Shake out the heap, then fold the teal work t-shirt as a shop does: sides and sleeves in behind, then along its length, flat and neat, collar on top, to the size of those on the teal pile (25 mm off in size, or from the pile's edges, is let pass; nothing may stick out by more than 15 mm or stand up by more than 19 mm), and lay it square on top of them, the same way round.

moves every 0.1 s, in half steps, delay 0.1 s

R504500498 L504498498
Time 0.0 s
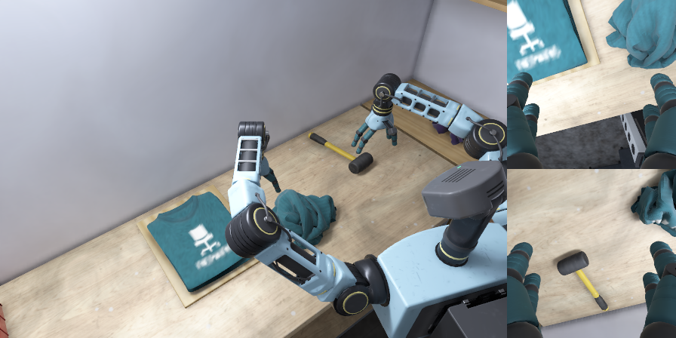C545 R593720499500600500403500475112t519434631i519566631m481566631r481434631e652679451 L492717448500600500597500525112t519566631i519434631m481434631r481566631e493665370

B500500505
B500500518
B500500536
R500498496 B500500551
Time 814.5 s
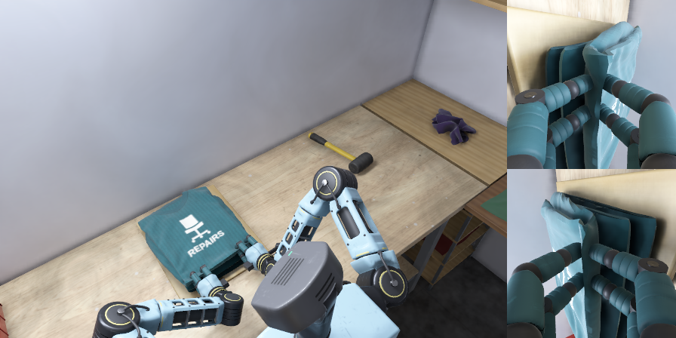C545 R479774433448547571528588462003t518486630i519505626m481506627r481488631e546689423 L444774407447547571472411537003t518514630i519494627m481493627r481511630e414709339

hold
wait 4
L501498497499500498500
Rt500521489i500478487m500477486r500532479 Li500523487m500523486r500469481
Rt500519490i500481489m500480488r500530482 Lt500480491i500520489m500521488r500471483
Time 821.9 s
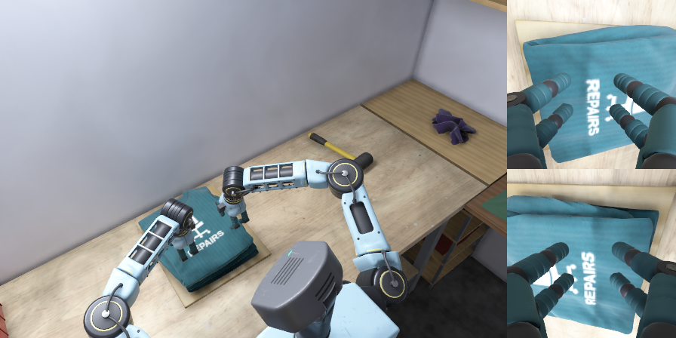C545 R470751447487598518558522421039t518471631i519526630m481527630r481474630e553685423 L433751420487598517442478579039t519529630i519473630m481473631r481527630e415698337

R497544493486500489500t500505499i500494499m500494499r500506499 L509542500486500489500t500495500i500506499m500506499r500494499
R497544493484500490500t500498501i500506502m500506502r500494502 L506544499484500490500t500502502i500494502m500494502r500506502
R498544492484500490500i500503501m500503501r500497501 L506544499484500490500t500500501i500496501m500496501r500504501
R499546494483500488500t500499501i500504501m500504501r500495501 L506548499484500490500
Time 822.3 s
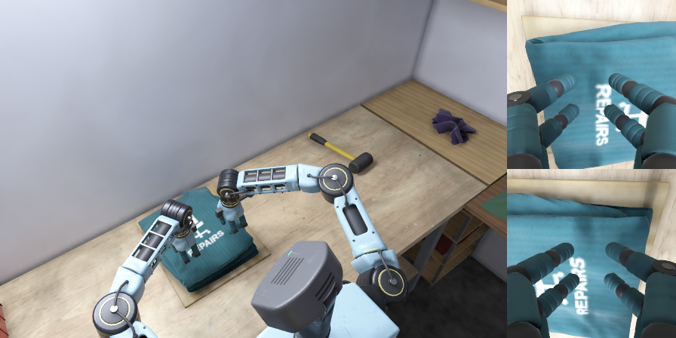C545 R470759446494599509559511420032t518475630i519523630m481523630r481478630e547690424 L434759420493599508441489580031t519525631i519477630m481478630r481523630e417702341

R499548494486500489500r500498501 L506548499486500489500
R500550496490500492500 L504550498490500492500
R501548497 L501548497
R501542497497500497500 L501542497
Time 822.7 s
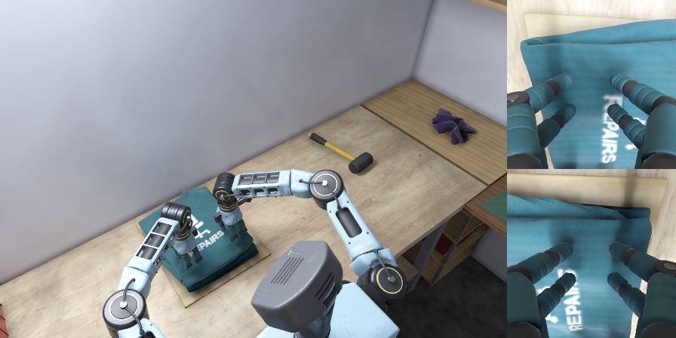C545 R470767446500600501559501419035t518474631i519525631m481525631r481475631e542695424 L435767421499600500441499581034t519525631i519475631m481475631r481526631e420706345

R501534497 L501534497
R501526497500500500500 L501524497500500500500
R501518497 L501516497
L501510497
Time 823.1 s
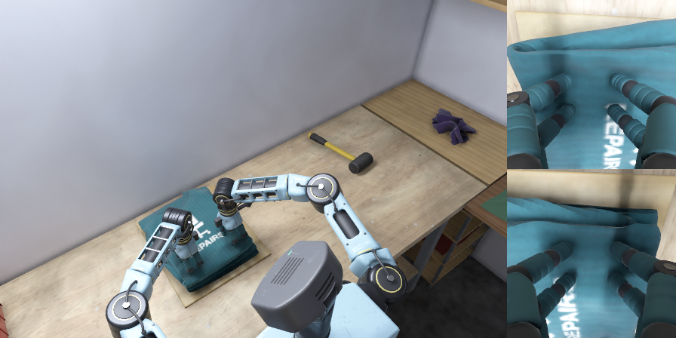C545 R469773446501600500559500419035t518474631i519525631m481525631r481475631e541699424 L435773420499600500441500581034t519525631i519475631m481475631r481526631e421709345

Li500500501r500500501
Rm500501501 Lt500501500m500499501
Ri500501501
R502502499 Lm500498501
Rr500499500 Li500499500
hold
L501504497
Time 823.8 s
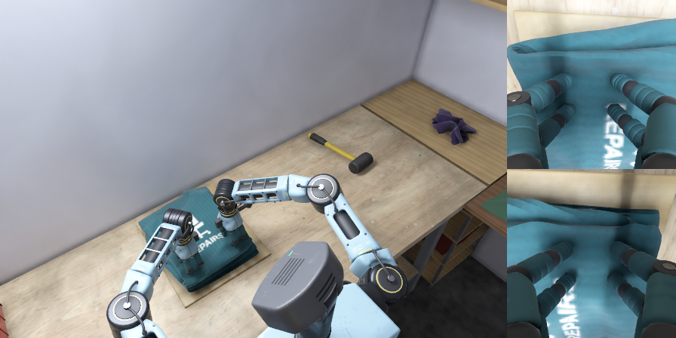C545 R470773446500600500559500419035t518474631i519525631m481525631r481475631e541699424 L435773420499600500441500581035t519526631i519475631m481475631r481526631e421710346

R503502497 L502504495
R504502494t500500501i500502500 L504504494r500499500
R507502490m500502501 L505504491m500497500
R508504490 L507504490
R509504487m500503500 L508504488
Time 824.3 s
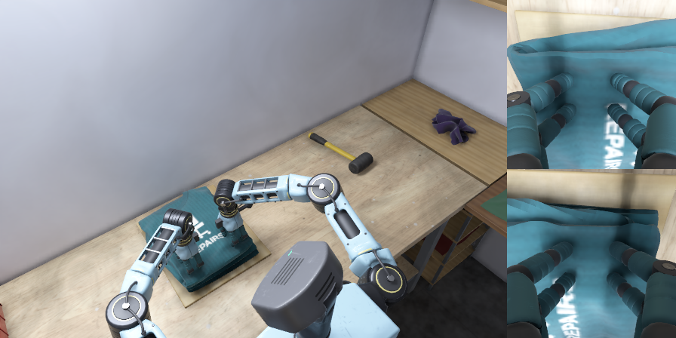C545 R470773445500600500559500419035t518474632i519525631m481524631r481474631e541699424 L435773420499600500441499581035t519526631i519475631m481476631r481526631e420710345

R509502487 L509504487t500499500
R509502487t500501499 L511504486i500498501m500497501
R510502489m500504500r500502499 L509504487i500497501
R510504489i500503500m500504501 L509504487m500497501e498496496
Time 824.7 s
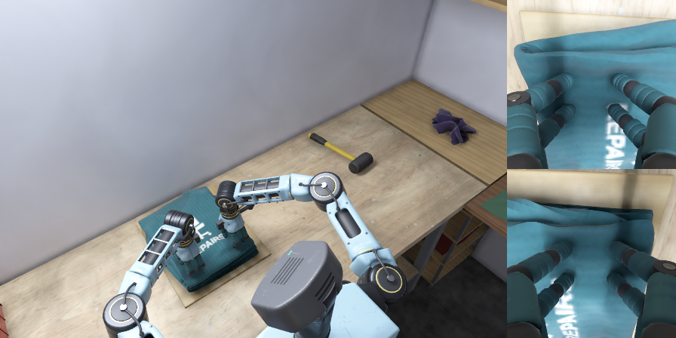C545 R471773444500600501559500419035t518474631i519525631m481525631r481473631e543698425 L437773419499600500441499581034t519527631i519476631m481475631r481526631e419709344

Rm500504501r500503500e499496498 Lt500498500m500497501
R506502493t500501500 L507504490i500496501
Ri500502501m500504501 Lr500497500
R504502494r500503500 Lr500497499
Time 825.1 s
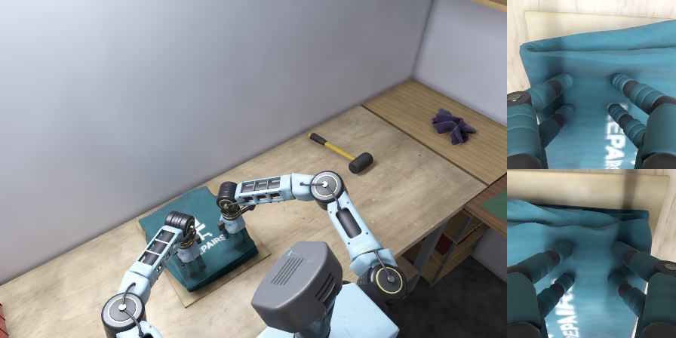C545 R472773443500600500559500419036t518474631i519526631m481525631r481473631e543697425 L437773418499600500441499581034t519526631i519475631m481475631r481527631e419708344

hold
Li500496500
hold
Rr500503500 Li500496500m500496501
Rt501501500
Rm500504501
Rr500503499 Lt500498500
R504504494i500501500 Li500497501
Rr500503499 L504506494
R507504492t499500500m500503501 L505506491
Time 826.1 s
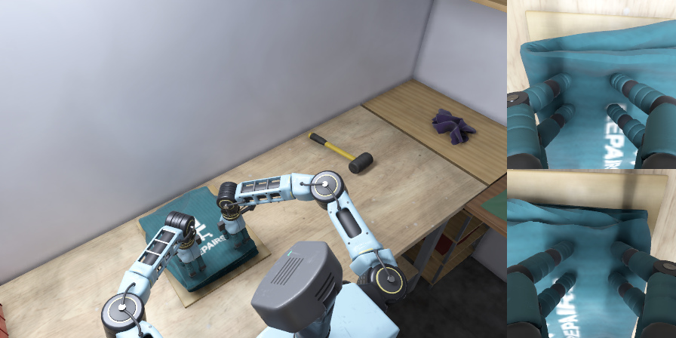C545 R472773442500600500559500419035t519475631i519526631m481526631r481475631e543697425 L437773418499600500441499581036t519525631i519474631m481474631r481525631e419708343

R508504490 L508506490i500498501r500499501
R509504487500502500500t499499500 L508506488
R509504487r500502500 L509506487499502498500
R509504487 L509506487t500499499r500498500
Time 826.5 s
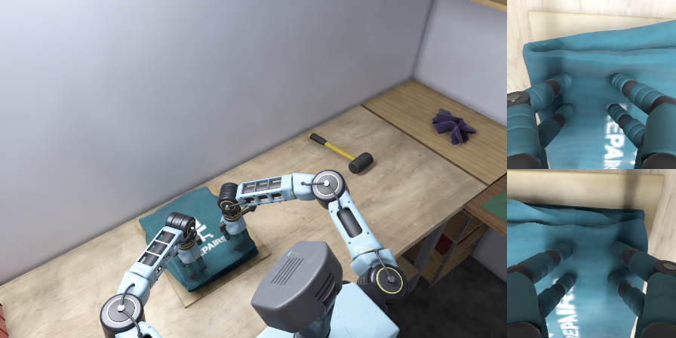C545 R472773441500600500559501419035t518474631i519525631m481525631r481475631e544697425 L438773417499600500441499581035t519525631i519474631m481475631r481526632e418708343

R509504487 L509506487
R511504486 L509506487r500497499
R511504486499502498500 L509506487500502500500
R511504486m500505501 L509506487r500496499
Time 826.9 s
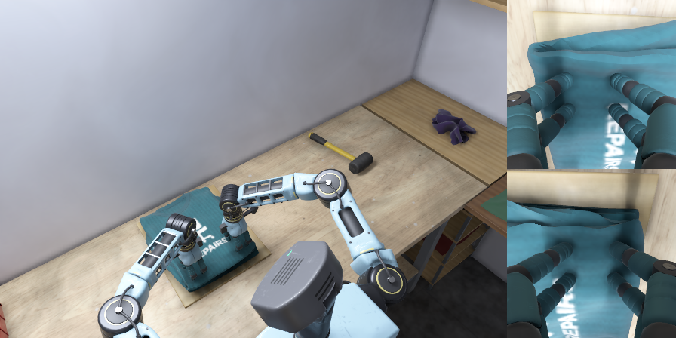C545 R473773440500600501558501419035t518474631i519525631m481525631r481475631e546696425 L439773415500600500441499581034t519525631i519475631m481474631r481527632e417708342

R511504486t500501500 L508506488
R510504489 L508506490497502499500m500496500r500496499
R508504490i500503501 L507506490
R506504493m500502500
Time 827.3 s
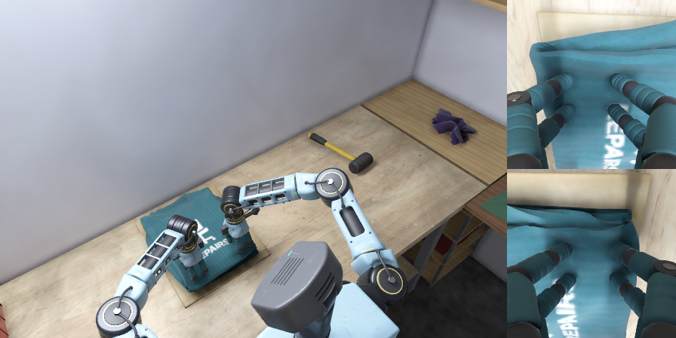C545 R475774438500600500557500418035t518474631i519525631m481528632r481475631e547695425 L440773414499600501442499582034t519525631i519475631m481474631r481526631e417708341

Rm500501500 Lt499500501
Rt501502500i500502500r500501501 Li500495500r500497500
hold
Rm500499500 Lt500499500m500497501
Ri500501500r500502500
hold
Rm500499499
Li500497501
Rt499502499i500499500m500499499 Lr500498500
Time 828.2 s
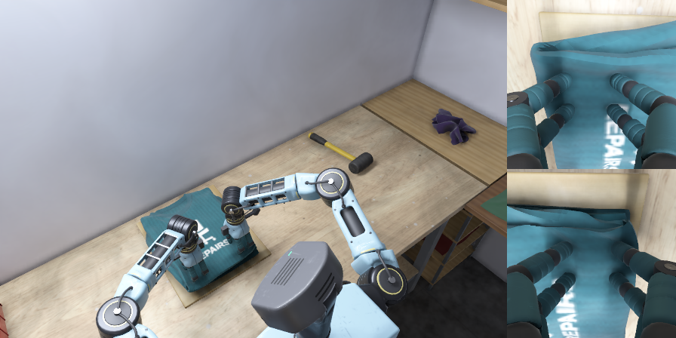C545 R475774438500600501558501418036t519474631i519527631m481527631r481474632e547695425 L440773414500600500442500582036t518526631i519474631m481474631r481525631e417708341

Rm500499500 Lt501499500
Rr500502499 Lm500498501
Rt500501500m500498500
hold
Li500498501
hold
Ri500499500
hold
Rt500500501r500503500
R503500497 L503502497r500499501
R503494497t500499500i500500499m500499500r500502500 L503496497t500500499m500497500
R503482497t500499500 L503484497i500497500m500496500r500499500
R502470499t500498500i500502500m500501500r500501500 L503472497500500500500t499502500i500496501m500495500r500501500
R502458499m500502500 L502458495i500496500
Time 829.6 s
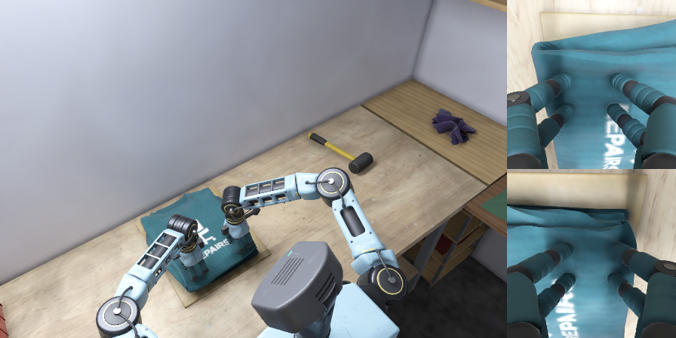C545 R475773438500600500558500418035t518474631i519525631m481525631r481474631e547695425 L440773414500600500443500582036t519526631i519474631m481473631r481525632e417708341

R503452497503498501500t500498500i500503501m500503500r500498500 L502452495503502501500t500503501m500498500r500503500
R502452499505492506500r500497500 L498452496508508503500i500500499m500501499
R503454501509486511500t500498500i500502500m500503500r500496500 L497456497513516505500t500502500i500500499m500501500r500503500
R502458508511480515500m500502500 L491458500518522505500
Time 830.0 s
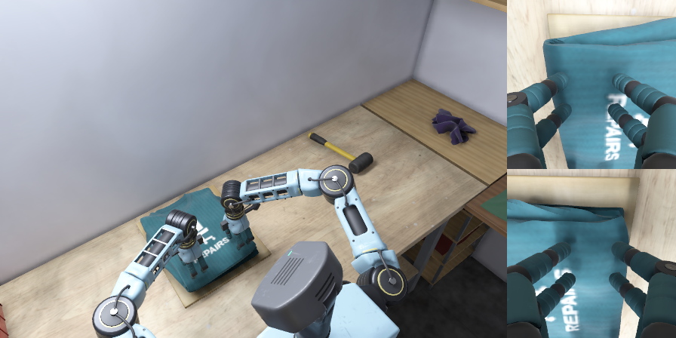C545 R475766438499600501559502419040t518472631i519528631m481528631r481474631e549692425 L440766413499600501444498583042t519528631i519470631m481470631r481527632e416704340

R503460512512478517500t500498500i500502500m500502500r500497500 L487462501520524506500t500502500i500499500m500499500r500503500
R502464519513478518500 L480464505520524506500
R502466523513478518500t500498500i500502500m500502500r500498500 L474466505521524508500t500502500i500498500m500498500
R502468528515478517500i500502500r500498500 L470470507521524508500r500502500
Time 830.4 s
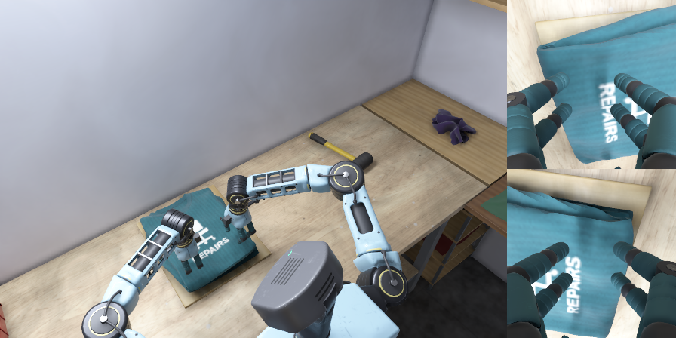C545 R475759440490599508567513427043t518470631i519529631m481529631r481470631e555689425 L438759414497599513455487588043t518530631i519470631m481470631r481530632e413702335

R501472530515476517500t500498500i500503500m500503500r500498500 L468472506521524508500t500502500i500498500m500498500r500502500
R501474535515476517500i500502500r500498500 L464474508520524506500m500498500
R501476537513476518500t500498500i500502500m500503500r500497500 L462476509520524506500t500502500i500498500m500497500r500502500
R500478539513478518500r500498500 L459480512522524505500m500498500
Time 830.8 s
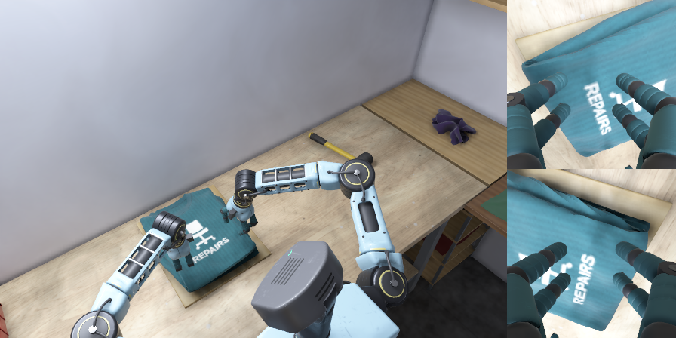C545 R475754445478597514574526438047t518468631i519532631m481532631r481469631e562688426 L432754416495597525468475591047t518532631i519469631m481469631r481531631e409701330

R500482539513478518500t500498500i500502500m500502500r500498500 L459482512523524507500t500502500i500497500m500498500r500503500
R499484540515478517500i500502500r500498500 L458484513523526507500i500498500
R499488540515478517500t500498500i500503500m500502500r500498500 L458486513521524508500t500502500i500497500m500498500r500503500
R499490540515478519500r500498500 L458490513521524508500i500498500m500498500
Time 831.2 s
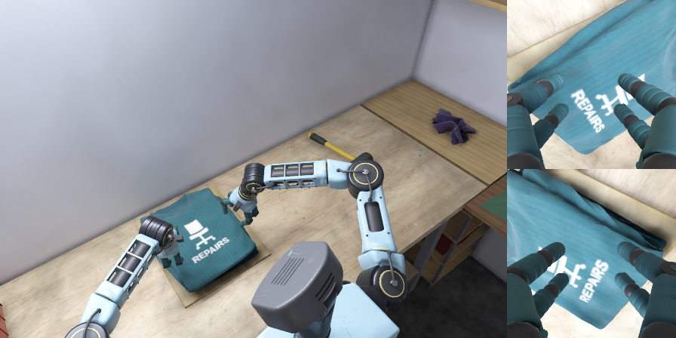C545 R474751452466593517578537451051t518466631i519533631m481534631r481467631e567690427 L426751419497593538483462591051t518534631i519466631m481467631r481534631e406702324

R499494540514476520500t500498500i500503500m500502500r500498500 L460492514521524508500t500502500i500498500m500497500r500502500
R498496538511476519500t500498500i500502500m500502500r500498500 L462496513522524505500
R495496537509476520500t500497500i500502500m500503500r500497500 L465498514523524503500t500502500i500498500m500497500r500502500
R494500536507476521500t500498500r500498500 L465500516522524501500m500498500
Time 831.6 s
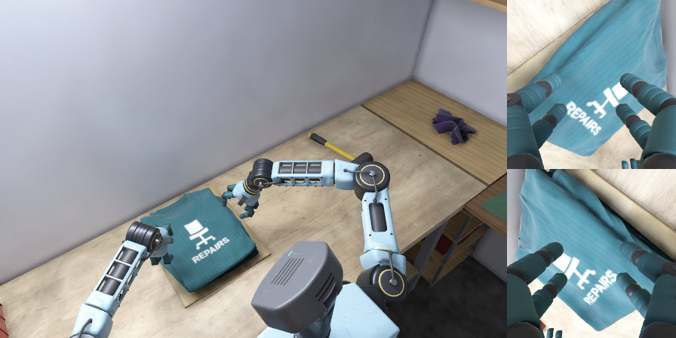C545 R474749459454587519580549465055t518464631i519536631m481535631r481465631e572693427 L419749422500587549497451587055t518536631i519465631m481464631r481536631e404704320

R494500536506476522500t500498500i500502500m500503500r500497500 L465500516522524496500t500502500i500497500m500498500r500503500
R494502536504476522500m500502500r500498500 L464500518522524496500
R493502536502476523500t500498500i500503500m500502500r500498500 L464502518522524494500t500502500i500497500m500498500r500503500
R493504538502476523500i500502500 L464504518522524494500t500502500m500498500
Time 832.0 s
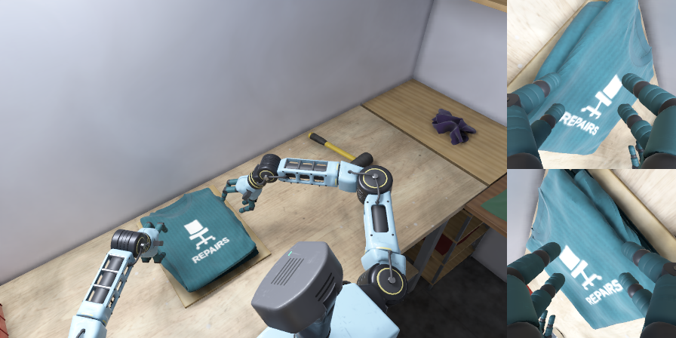C545 R472749466442580514577559478059t518462631i519537631m481538631r481462631e575699428 L413749425508581559509441580059t518538631i519462631m481462631r481538631e402708316

R492504539502476523500t500498500i500503500m500502500r500498500 L463504521523524494500t500502500i500498500m500497500r500502500
R492506539504478522500i500502500 L463504521524524495500t500502500
R491506537504476522500t500498500i500502500m500502500r500497500 L462506522524524495500t500502500i500498500m500498500r500502500
R489508538504476522500m500502500r500498500 L463508524522524496500m500498500
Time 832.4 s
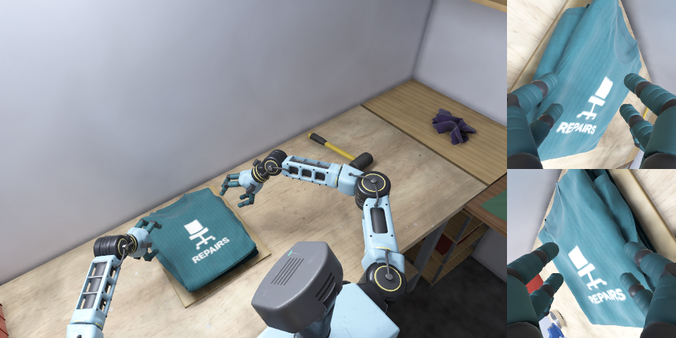C545 R470750472431572506571569489064t518460631i519540631m481540631r481460631e574706429 L407750429520572566517431570063t518540631i519460631m481460631r481540631e402713316

R490510540501476522500t500498500i500502500m500502500r500498500 L463510524522524494500t500502500i500498500m500498500r500502500
R489510538502478519500 L467510524520522495500
R491510533502482519500i500502500m500502500r500498500 L470510520518520496500i500498500r500502500
R492510526503486516500t500499500 L477508517514516498500m500499500
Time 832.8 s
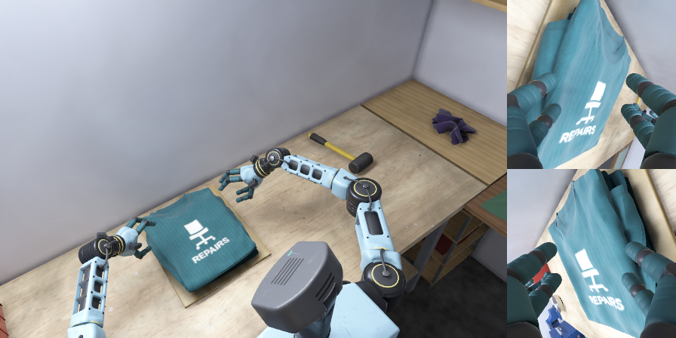C545 R468751479423564497564577499067t518458631i519542631m481541631r481459631e569713430 L401751434532563571524423559067t518542631i519459631m481458631r481541631e404719321

R493508519502488514500r500499500 L483508512512514497500
R497506512 L490506507510510498500
R499504507501494506500 L493504503
R499502503 L496502502504502500500
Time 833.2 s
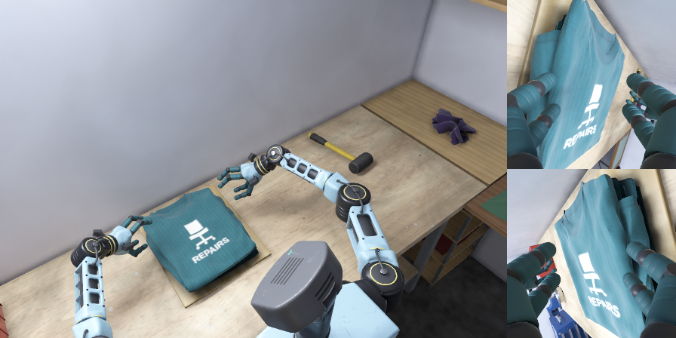C545 R467753484419557492557582505069t518457631i519543631m481543631r481457631e562717430 L397753437540557572527418550068t518542631i519458631m481458631r481543631e408722327

hold
hold
hold
R501500497 L502502499
R498504501501500502500 L501506502
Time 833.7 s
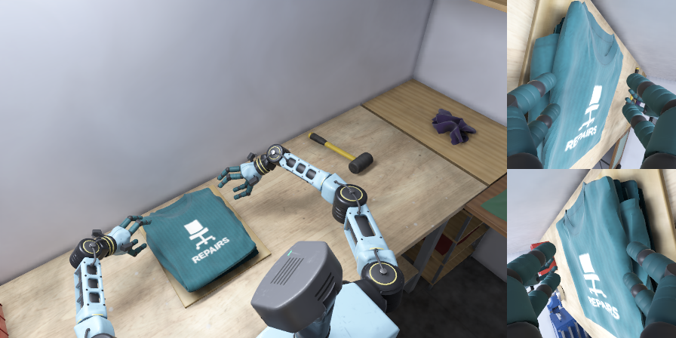C545 R467753484418556491556583506069t518457631i519543631m481543631r481457631e560718429 L397753437540556573528417549068t518542631i519458631m481458631r481543631e408722328

R493510503 L502512508502500499500
R486516504499500503500 L502518514
R485520505500500504500 L501522517502500499500
R485522505 L501524517502500499500
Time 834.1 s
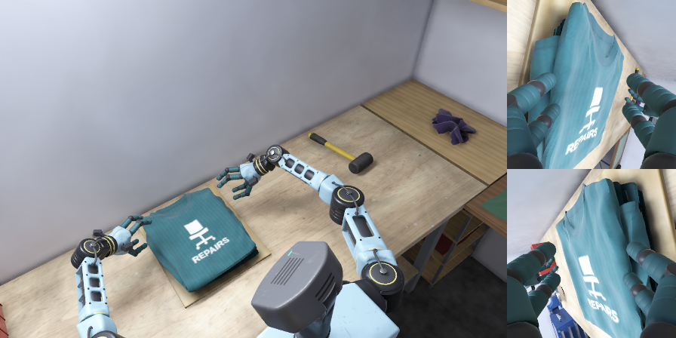C545 R465754485417556491555583506069t518457631i519543631m481543631r481457631e557719429 L397755439541555573527417548068t518542631i519458631m481458631r481543631e410723330

R488524503502500504500 L502526514504500498500
R489524501 L505526511
R489524496499500503500 L506528508
R490524493499500503500 L507528506
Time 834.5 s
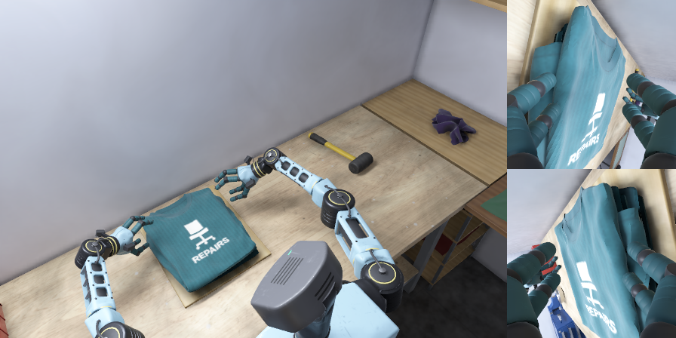C545 R463759487416554490554584506069t518457631i519543631m481543631r481457631e551721428 L396759442541554573526416547068t518542631i519457631m481458631r481543631e414724336

R492526493 L506528504
R494526492 L508528503
R496526491 L508528503
R496526491 L509528500
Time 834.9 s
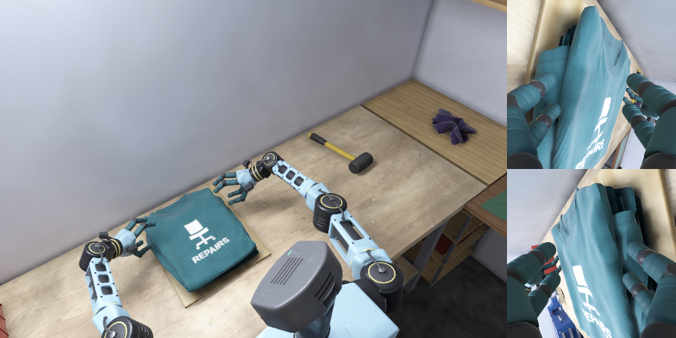C545 R461763487416553490553585506069t518457631i519543631m481543631r481457631e546723426 L397764444542554574527416547068t518542631i519457631m481458631r481543631e417726339

R498520490e456506481 L509522500
R499514489e465504485 L507516497
R500506491
L506502495500500500500
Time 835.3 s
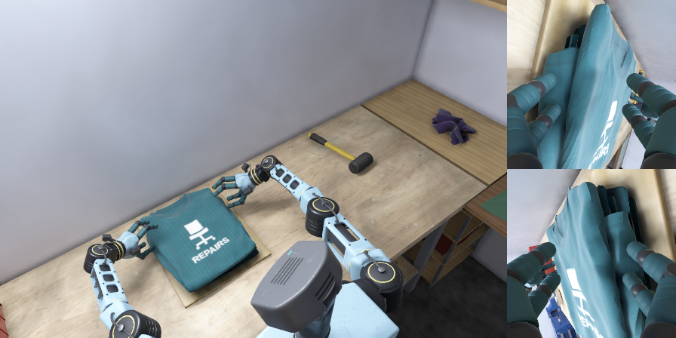C545 R460767486416553490553585506069t518457631i519543631m481543631r481457631e540724423 L398769445541553574526415546068t518542631i519457631m481458631r481543631e421726343

hold
hold
hold
hold
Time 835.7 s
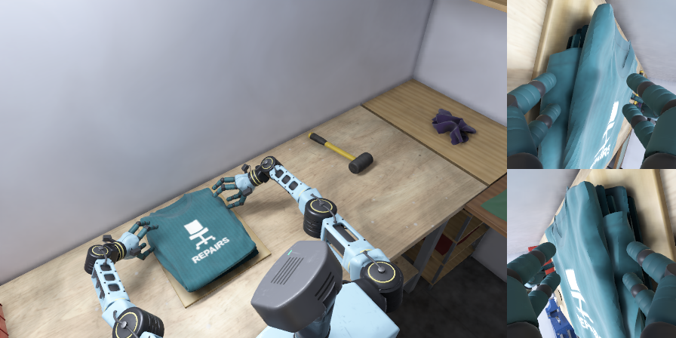C545 R460768486416553490553585506069t518457631i519543631m481543631r481457631e539724423 L398770445541553574526415547068t518542631i519457631m481458631r481543631e422726344

hold
R505498491 Le492506493
R504500489 L508496494e490508487
R501502488 L511496495502498499500e483512482
R500502485 L514494496e479512479
R498500486 L516494497
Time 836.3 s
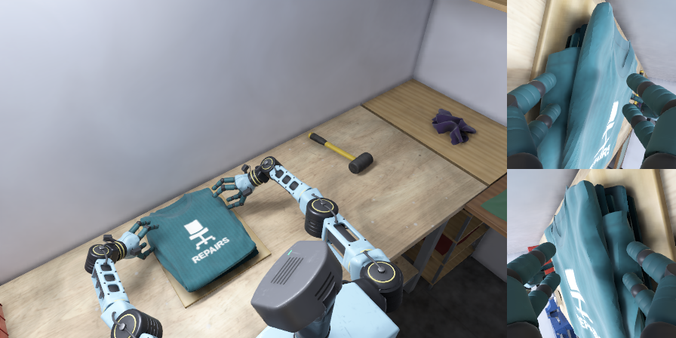C545 R459768486416553490553585506069t518457631i519543631m481543631r481457631e540725424 L398769445541553574526415547068t518542631i519457631m481458631r481543631e420727343

R497496484501498502500 L516492497
R496492486 L517488499
R494488483 L515486500
R492488484500500500500 L513486500
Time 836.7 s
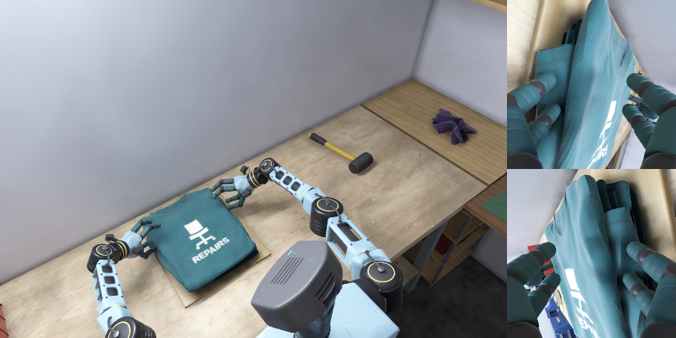C545 R458768485416553490552585507069t518457631i519543631m481543631r481457631e544725425 L400769445541553574526415546068t518542631i519457631m481457631r481543631e417728339

R491488484 L512486501
R489490485m500497501 L514488502
R488492483 L514490502
R485494483m500494501 L515492504
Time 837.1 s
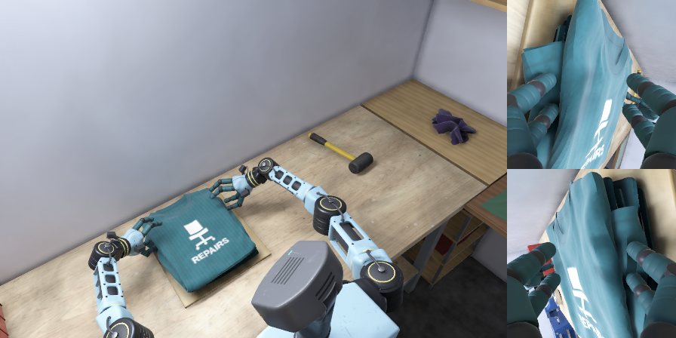C545 R457767484416553490553585507069t518457631i519543631m481547630r481457631e546725426 L402767446541553574526415546068t518542631i519457631m481456631r481543631e417727338

R485496481m500491501 L518496505m500503501
R486496484m500491501 L515498504
R489496485 L515498504
R491496484m500494500 L514496502m500501500
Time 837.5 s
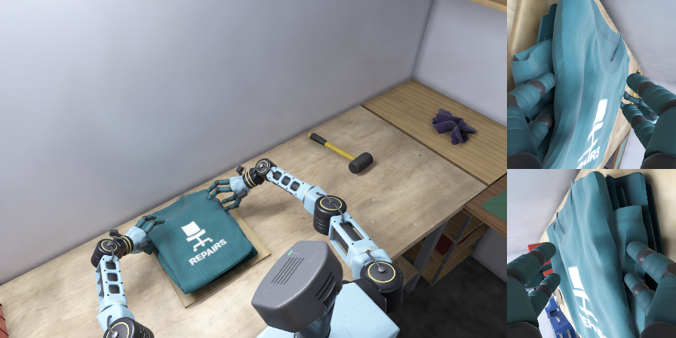C545 R455766482416553490553585507069t518457631i519543631m481543631r481457631e546725426 L404766448541553574526415546068t518542631i519457631m481458631r481543631e417727339

R492496486m500499500 L514496502
R495496489m500503500 L513496500
L511498499
L508498498
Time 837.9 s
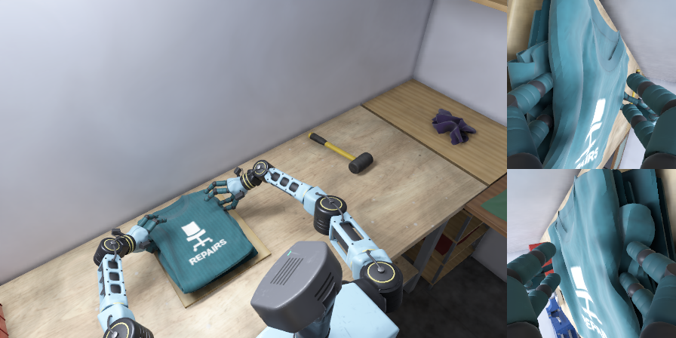C545 R453766480416553490552585506069t518457631i519543631m481539632r481457631e546725426 L406765448541553574526415546068t518542631i519457631m481458631r481543631e417727338

R502498495
Lm500499500
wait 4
R504498494 L505498496
hold
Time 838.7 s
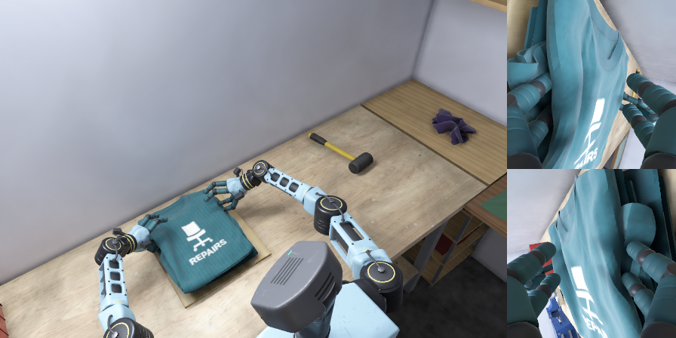C545 R452766480416553490552585506069t518457631i519543631m481542632r481457631e547725426 L406765449541553574526415546068t518542631i519457631m481458631r481543631e417727338

hold
L505498496
hold
Lm500499500
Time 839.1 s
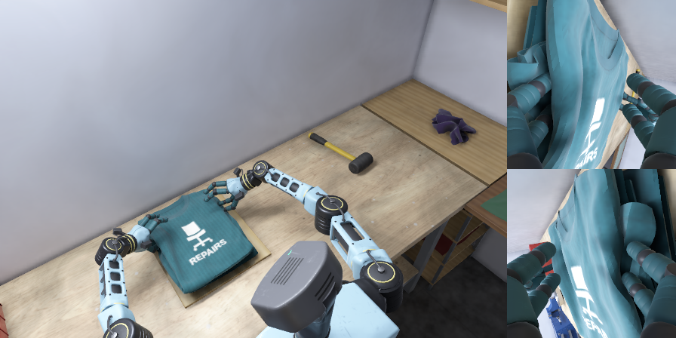C545 R453766480416553490552585506069t518457631i519543631m481542632r481457631e547725426 L406765449541553574526415546068t518542631i519457631m481458631r481543631e416727338

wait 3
R502496495 L504498498
R499496494 L504498500
R497498493 L508498503
R492498493 L509498505
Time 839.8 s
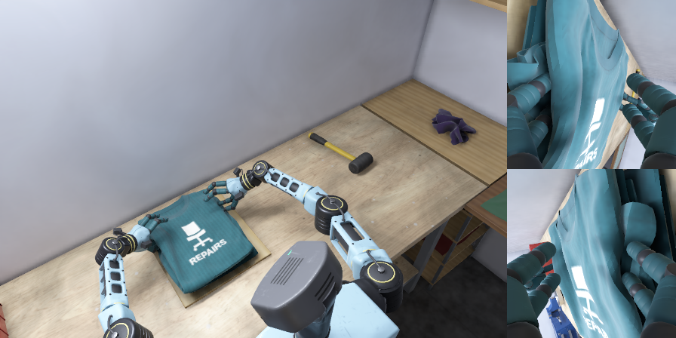C545 R452766479416553490552585506069t518457631i519543631m481542632r481457631e547725426 L407765449541553574526415546068t518542631i519457631m481457631r481543631e417727338

R490498493 L510498507
R490498493 L510500508
R490498493 L510500508
R490498493 L510500508500502500500
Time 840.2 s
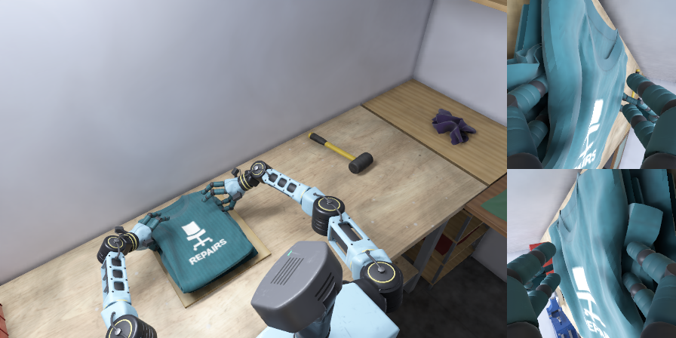C545 R450766479416553490552585506069t518457631i519543631m481542632r481457631e545725425 L408765451541553574526415546068t518542631i519457631m481457631r481543631e418727340

R490498493m500501499 L510498508
R490498493 L510498508
R492498493 L510498507m500500499
R495498494 L508500503
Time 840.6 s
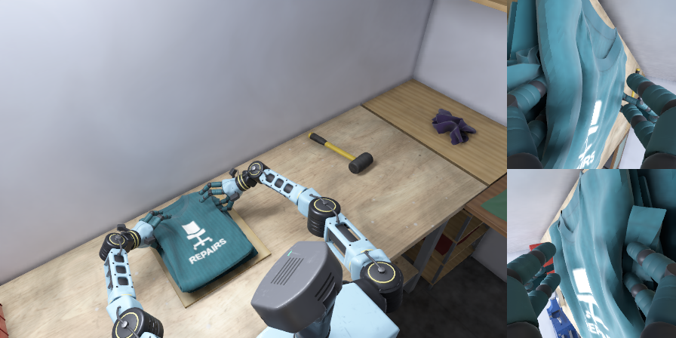C545 R448766479416553490552585506069t518457631i519543631m481543631r481457631e542725424 L409766453542553574526415546068t518542631i519457631m481457631r481543631e422726344

hold
Lm500501500
Li500499501
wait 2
Lm500501501
Rm500499501 L505498496
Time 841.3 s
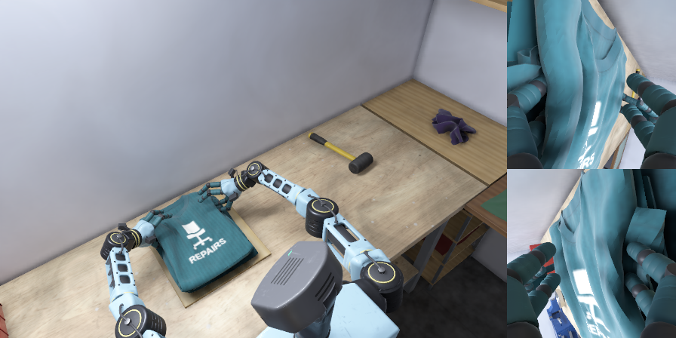C545 R447766479416553490552585506069t518457631i519543631m481543631r481457631e540724424 L409766453542553574526415546068t518542631i519457632m481457631r481543631e423726346

R505496496 L505494496
R505492496 L505490496
R505484496502502499500 L504484494i500499500
R506478495 L505478491i500500499
R511474495 L504474489500498500500
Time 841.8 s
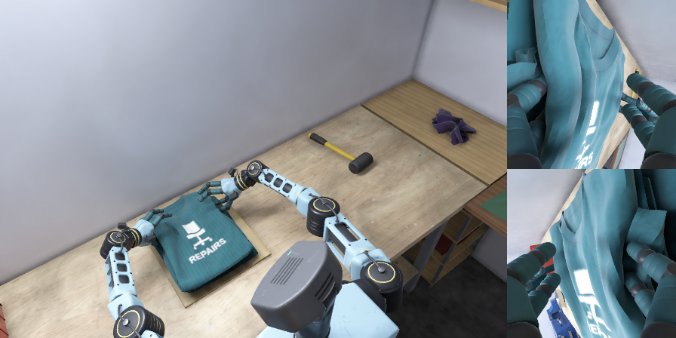C545 R448764479416553490553585506069t518457631i519543631m481543632r481457631e541724424 L409764453542553574526415546069t518542631i519457632m481457631r481543631e422725345

R517474499 L500476487
R523478503 L493480481m500499500
R529482506 L487484475m500499500
R533486509 L478488471
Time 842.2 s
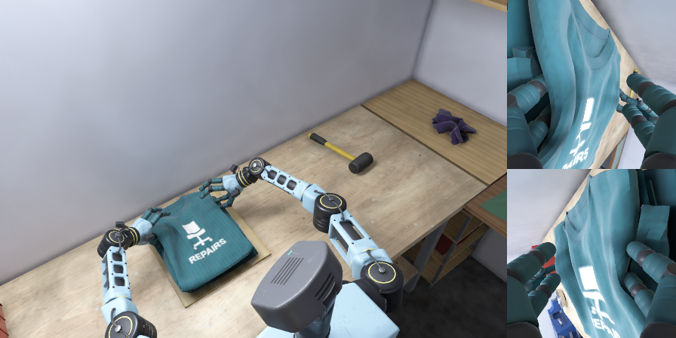C545 R450761479416553491553585507069t518457631i519543631m481543632r481457631e546723426 L408761452541553574526415547069t518542631i519457631m481457631r481543631e418725341

R535486510 L474488468
R538486511 L472490467
R538486511 L473488466
R541486512 L473488466
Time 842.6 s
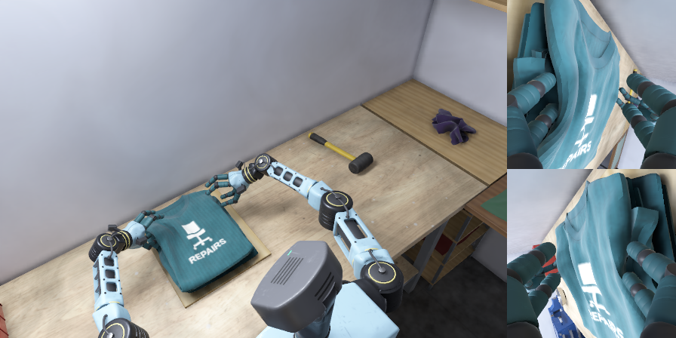C545 R456759482416553491553585507069t518457631i519543631m481542632r481457631e550722427 L404759447541553574526415547069t518542631i519457631m481457631r481543631e415725337

R541486512 L473488464
R541486512 L473488466
R538486511 L473488466
R532484507 L480488472
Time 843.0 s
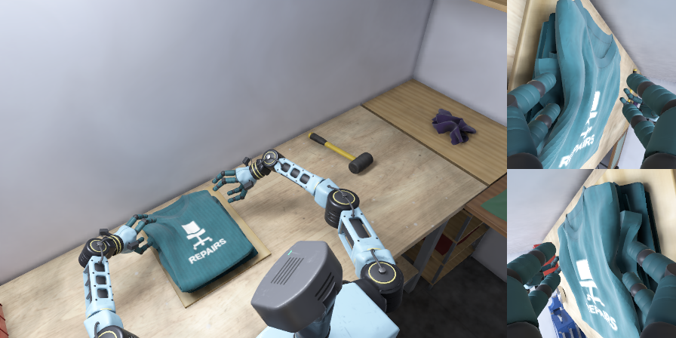C545 R462757484416553491553585507069t518457631i519543631m481542632r481457631e555721428 L399758442541553574526415547069t518542631i519457631m481457631r481543631e412724333

R524482504499500498500 L485486476
R515480500500500496500 L492482484496500502500
R508478494500500491500 L499476489494500505500
R503474492501500488500 L506470493492500506500
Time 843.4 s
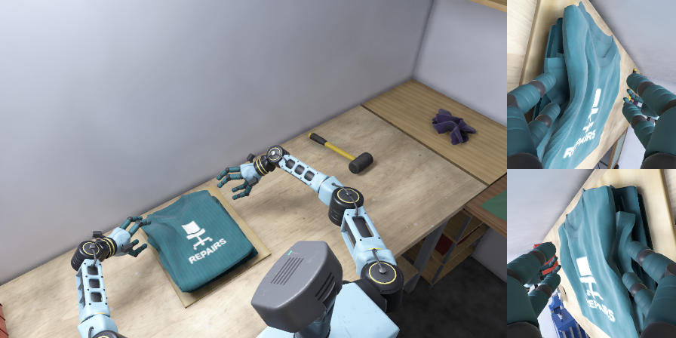C545 R466754486417554491554584506069t518457631i519543631m481542632r481457631e558720429 L396755439541554574526416547069t518542631i519457631m481457631r481543631e410724330

R503470492501500488500 L507464497490500507500
R501470493501500488500 L507464497491500504500
R498472492502500490500 L507468497491500504500
R498478492 L507476497
